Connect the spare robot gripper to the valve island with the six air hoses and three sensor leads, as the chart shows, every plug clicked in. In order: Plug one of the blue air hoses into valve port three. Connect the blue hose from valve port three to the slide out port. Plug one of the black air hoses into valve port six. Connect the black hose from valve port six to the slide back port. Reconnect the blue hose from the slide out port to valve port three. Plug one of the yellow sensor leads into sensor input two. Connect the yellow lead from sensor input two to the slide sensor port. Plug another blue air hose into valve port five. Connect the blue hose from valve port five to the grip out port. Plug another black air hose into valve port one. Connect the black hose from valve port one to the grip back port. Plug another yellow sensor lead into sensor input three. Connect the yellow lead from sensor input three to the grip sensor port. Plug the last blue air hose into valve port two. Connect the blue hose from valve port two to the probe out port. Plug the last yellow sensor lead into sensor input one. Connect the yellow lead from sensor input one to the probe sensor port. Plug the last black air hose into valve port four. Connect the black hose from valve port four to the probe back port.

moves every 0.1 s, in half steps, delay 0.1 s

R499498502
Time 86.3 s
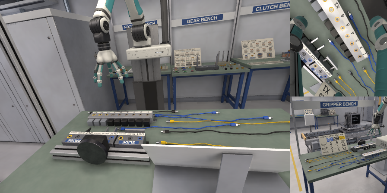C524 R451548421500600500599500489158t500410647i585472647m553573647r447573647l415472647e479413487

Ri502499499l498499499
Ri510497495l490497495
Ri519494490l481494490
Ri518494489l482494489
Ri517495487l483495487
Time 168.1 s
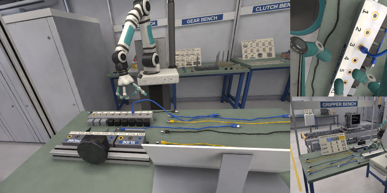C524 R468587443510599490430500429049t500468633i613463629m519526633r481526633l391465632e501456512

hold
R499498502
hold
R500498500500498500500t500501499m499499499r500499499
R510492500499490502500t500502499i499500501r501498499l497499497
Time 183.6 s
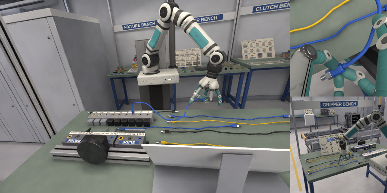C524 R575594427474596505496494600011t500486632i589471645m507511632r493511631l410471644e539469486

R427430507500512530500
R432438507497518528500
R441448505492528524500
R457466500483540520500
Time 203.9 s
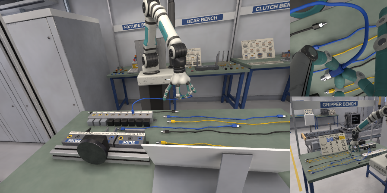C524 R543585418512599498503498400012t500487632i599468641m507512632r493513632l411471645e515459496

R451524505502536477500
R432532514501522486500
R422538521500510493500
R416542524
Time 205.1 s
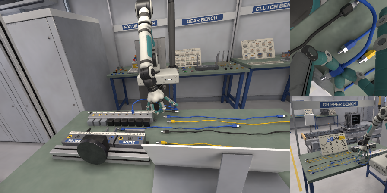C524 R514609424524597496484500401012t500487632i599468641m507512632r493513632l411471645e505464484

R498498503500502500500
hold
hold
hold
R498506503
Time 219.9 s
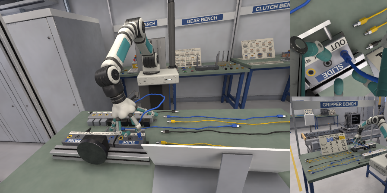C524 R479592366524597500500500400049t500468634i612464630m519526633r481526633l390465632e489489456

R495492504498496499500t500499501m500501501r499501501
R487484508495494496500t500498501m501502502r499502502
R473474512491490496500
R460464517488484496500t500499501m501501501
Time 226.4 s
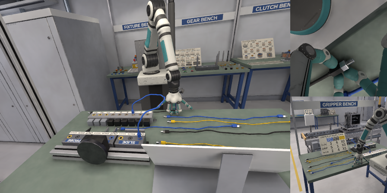C524 R537620437500600500480500402017t500484633i612464630m509513633r491513633l387464629e522466481

Rt500503497i500499500m498498497r502498497l502501502
Rt500506495i497501503m497495495r503495495l506502505
Rt500508494i494502505m496494495r504494495
Rt500507495i493502506l506502505
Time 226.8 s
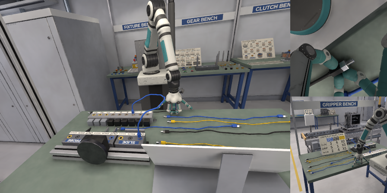C524 R537620437500600500480500402014t500484631i609465633m508512631r492512631l392465633e522466481

Ri494502505m498495497r502495497l506502505
Ri494502505l506502505
Rm499495498r501495498l506502504
Rt500506497l506502504
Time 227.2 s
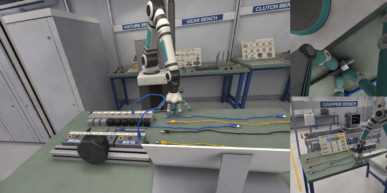C524 R537620437500600500480500402013t500485631i605466636m507512631r492512631l396466637e522466481

Rl506502504
Rt500506496i496501503r502494496l506502504
R503496500t500507496m498494496l506502504
R511490498
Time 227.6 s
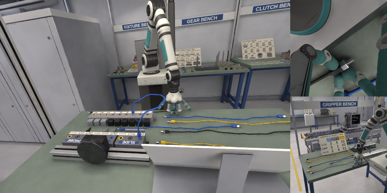C524 R538619437500600500480500402013t500486631i603466638m507512632r492512632l399467638e522466482

R525480497i496501502r502493496l506502504
R539472495m499493496l507502504
R557474491i499501501l507502504
R572480487i495502503l505502503
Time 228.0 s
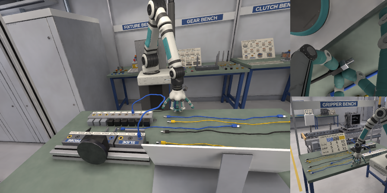C524 R546615436500600500480500402013t500486632i599468640m507512632r492512632l407469643e525465485

R586488485
R594494486i498500501r501493495l502501501
R598498486501498498500i498500501
R599496485
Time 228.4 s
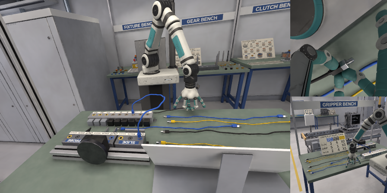C524 R566613432500600500480500402013t500486632i595469643m507512632r492512632l410471645e534468483

R598496484
R598498484
R598498484498498499500
R598496486
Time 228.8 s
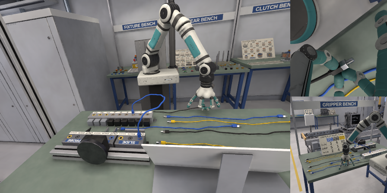C524 R588613428500600500481500402013t500486632i593469644m507512632r492512632l410471645e544474480

R598496486
R596498485500500497500
R598498484
R598496484500498497500i499501500m500493496r500492495l501500500
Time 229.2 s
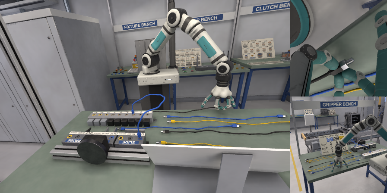C524 R609613424500600500481500402013t500486632i593469644m507512632r492512632l410471645e554482478

R599496485
R596496485
R596498485t500507495i497501501
R598498484498498499500
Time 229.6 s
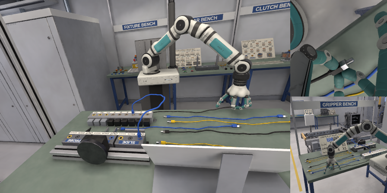C524 R631613420500600500482500402013t500486632i591470644m507512632r492512632l411471645e565494475

R599498485
R595498487
R585504487
R577508488
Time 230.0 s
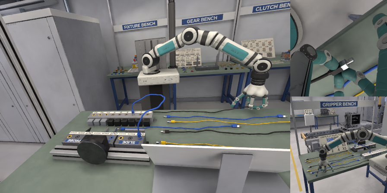C524 R652613417500600500483500401013t500486632i590471645m507512632r492512632l411471645e575512473

R564514491
R550518493498500496500m501493496
R531516496
R516510499
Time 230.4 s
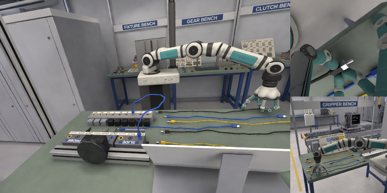C524 R663617415501600499483499401013t500486632i590471645m507512632r492512632l410471645e580531472

R504504501
hold
hold
R498498503500500500500m502493497r499491495
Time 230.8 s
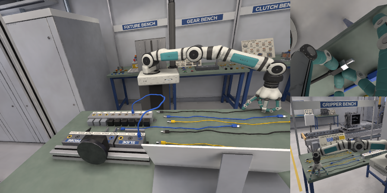C524 R664618415501600499483499401013t500486632i590471645m507512632r492512632l408470643e581534472

hold
hold
hold
R498496503500500500500
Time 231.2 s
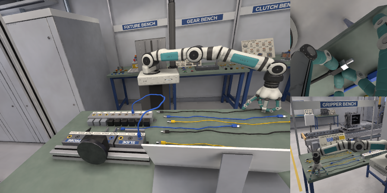C524 R664618415501600500483500401013t500485632i590471645m507512632r492512632l408471644e581535472

hold
hold
R495498504
hold
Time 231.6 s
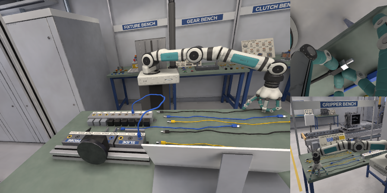C524 R664617415500600500483500401013t500485632i590471645m507512632r492512632l410471644e581535472

Rt500504497m501496498r500496497l501500500
Rt500501500m500499500r500499500l499500500
Rt500499500m500501500r500501500
Rm501501500r499501500
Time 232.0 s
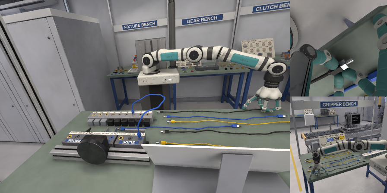C524 R664617415500600500483500401014t500484632i590471645m508512632r492513633l409471644e581535472

Rt500499500
Rt500498500m501501500r499501500
Rt500495500m503504500r497504500
Rt500492500i509497495m506507500r495506500l491497494
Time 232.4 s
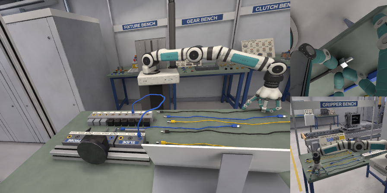C524 R664617415500600500483500401018t500482632i590471645m509514632r491514632l409471644e581535472

Ri514495492l489496493
Ri516495490l481494486
Ri512496491r498502500l486495490
Ri510497492l490497493
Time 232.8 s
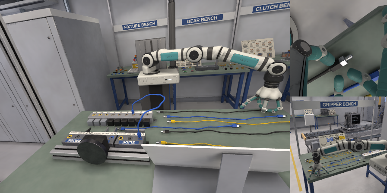C524 R664618415500600500483500401032t500476632i606466635m514520632r486519633l391465633e581535472

R498494503
R497488500498500499500l499500499
R489474502i502499498
R474454505498500499500l498499498
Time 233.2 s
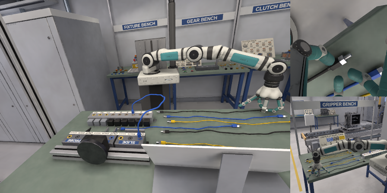C524 R663615415501600499483499401033t500475632i612464630m514520632r486520632l389464631e580531472

R456440509l497499497
R436434512
R421436515l499500499
R407442517l499500499
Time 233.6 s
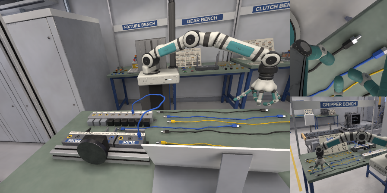C524 R651603417502600499483499401033t500475632i613463629m514520632r486520632l388464630e572505475

R396454519
R384470520l498499498
R376486522
R372500523
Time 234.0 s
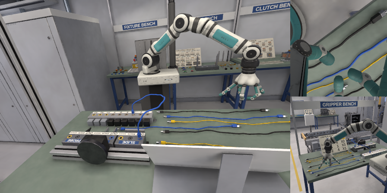C524 R627596420502600498483499401033t500475632i613463629m514520632r486520632l388464630e558484480

R370506522
R369506521
R369506521
R370506522502500504500
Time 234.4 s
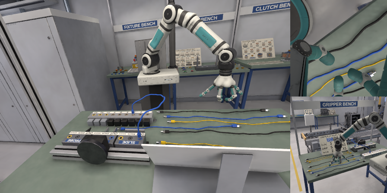C524 R599598425502600499483499401033t500475632i613463629m514520632r486520632l387463629e543471485

R370506522
R370506522
R370506522
R370506522
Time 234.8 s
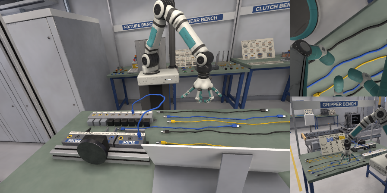C524 R571599430501600499483500401033t500475632i613463629m514520632r486520632l387463629e530464490

R370506522
R370506522
R370506519
R370506519
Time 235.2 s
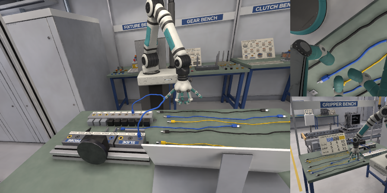C524 R544601434501600499483500401033t500475632i613463629m514520632r486520632l387463629e519460495

R372506521
R383506519
R397506517
R424504510500500503500
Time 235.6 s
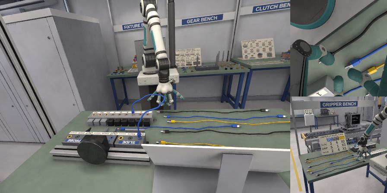C524 R519603439501600499483500401033t500475632i613463629m514520632r486520632l387463629e511458499

R452502507
R478500503
hold
hold
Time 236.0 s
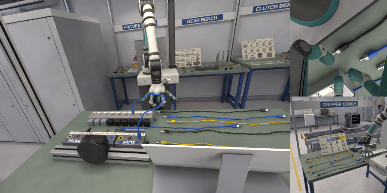C524 R512603439500600500483500401033t500475632i613463629m514520632r486520632l387463629e509458499

hold
hold
R507518500500496500500
R517538500500494500500
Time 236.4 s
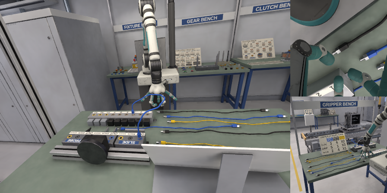C524 R513605439500600500485500401033t500475632i613463629m514520632r486520632l387463629e510459498

R520552500500492500500
R519556502500492500500
R510546503
R502532501
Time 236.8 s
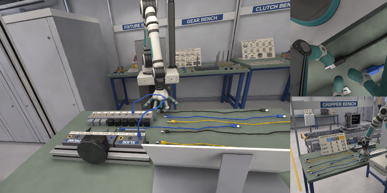C524 R517616439500600501489501401033t500475632i613463629m514520632r486520632l387463629e512463486

R499520502
R498512503
R499504502
hold
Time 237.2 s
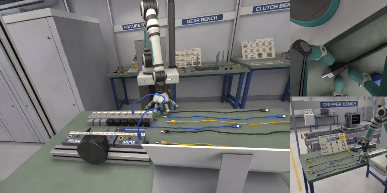C524 R517619439500600500489500401033t500475632i613463629m514520632r486520632l387463629e512465483

hold
Rt500501500m499499500r501499500
Rt500505500m498496500r503496500
hold
Rt500504500m497496500r503496500
Rt500504500m497496500r503496500
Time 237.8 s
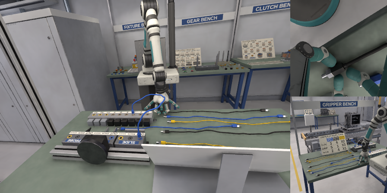C524 R517619439500600500489500401024t500480632i613463629m512516632r488516633l387463629e512465483

Rt500504500m497496500r503496500
Rt500504500m497496500r503496500
Rt500504500m497496500r503496500
Rt500502501m499500500r503496500
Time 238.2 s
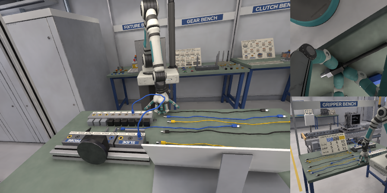C524 R517619439500600500489500401014t500485633i613463629m509512633r492512633l387463629e512464483

Rt500501498i499500501m499499498r501498498l501500500
Rt500503497i497501503m498497497r501498497l502501502
Ri495502504l503501503
Rt500504498i494502505m498497499r502497498l502501502
Rt500505498i494502505m498496499r502496498l502501502
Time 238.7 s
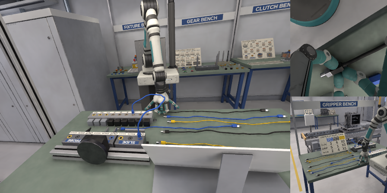C524 R517619439500600500489500401013t500485632i609465632m508512632r492511632l391464633e512465483

Rt500505497i495502504m498496498r502496497l503501503
Rt500504497i497501502m499497498r502497497
Rt500501499i501500499m500499499r501499499l499500500
Rt500499500i503499497m500501500r500501500l498499498
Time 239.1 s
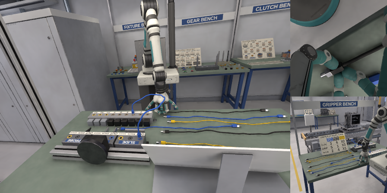C524 R517619439500600500489500401013t500485632i604466636m508512632r492512633l393465635e512464483

Rr499501500l498499498
Rt500499500m501501500
Rt500498500m501501500r499501500
Rt500496500m503503500r498503500
Rt500493500i502499499m505506500r495506500l496499497
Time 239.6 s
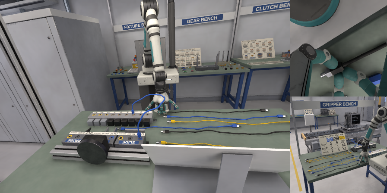C524 R517619439500600500489500401016t500483632i606465634m509513632r491513633l394465635e512465483

Rt500493500i504499497m505506500r495507500l496499496
Rt500496500i505499497r496505500l496499496
Rl496499496
Ri502499498
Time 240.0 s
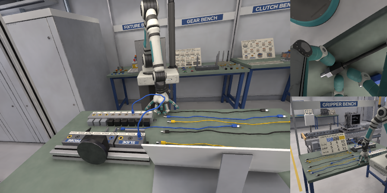C524 R517619439500600500489500401032t500476632i612464630m514519632r486519632l390464632e512465483

hold
R496500502i501499499
R496502502i502499498
Ri504499496
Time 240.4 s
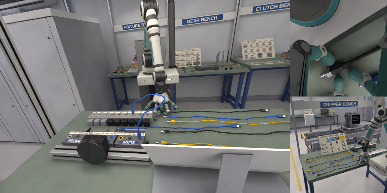C524 R517619439500600500489500401033t500476632i611464631m514520632r486520632l388464630e512465482

R499500502i501500499
Rt500501500i501500499m499499500r501499500
Rt500505500m497496500r503496500
hold
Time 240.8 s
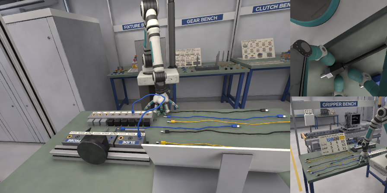C524 R517620439500600500489500401030t500478632i613463629m513518632r487519633l388464630e512465482

Rt500504500m497496500r503496500
Rt500504500m497496500r503496500
Rt500504500m497496500r503496500
Rt500504500m497496500r503496500
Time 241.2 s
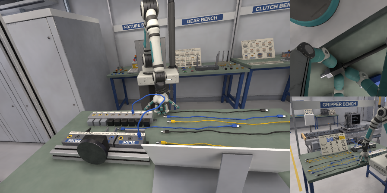C524 R517620439500600500489500401019t500483632i613463629m510514633r490514633l388464630e512465482

Rt500499500m500500499r503496500
Rt500500499m500499499r500499499
Rt500504497i498501502m498497497r501498497l501500501
Rt500508496i494502505m496495497r503496496l504501504
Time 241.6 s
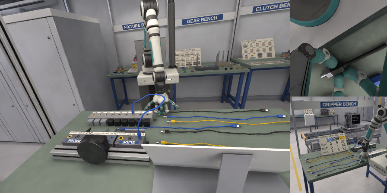C524 R517620439500600500489500401015t500484632i612464630m509513632r492512632l388464630e512465482

Rt500509494m495493495r504494495l506502505
Rt500507495i494502505l506502505
Rt500504497i494502505m498495497r501497498l506502505
Ri494502505m500496498l506502505
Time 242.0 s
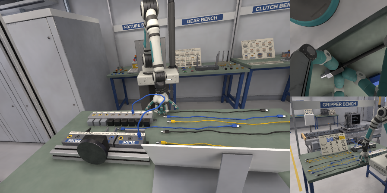C524 R517620439500600500489500401013t500485631i606466635m508512631r493512631l394466635e512465482

Rt500504498i494502504r501496498l506502504
Ri494502504
Rr500496498
R497494500i494502504l505502504
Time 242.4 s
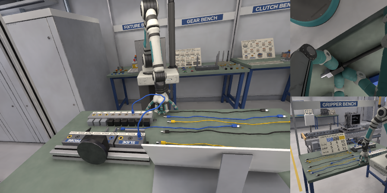C524 R517619439500600500489500401013t500485632i603467637m508512632r493512632l397467637e512465482

R497484500498500499500l505501503
R497464500498500496500t500505497i497501502l503501502
R496446495497502490500t500506496m499496498r501496497
R494434481498504483500
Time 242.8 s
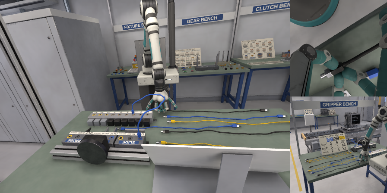C524 R517613439503600499489499401013t500485632i598468640m508512632r492511632l402468640e511461489

R493436467498506479500t500506496i499500500m498494497r502494497l501500500
R492458451497506478500
R492484444497506478500t500508495i498500501m497493496r502493496l502501501
R491508453498504483500
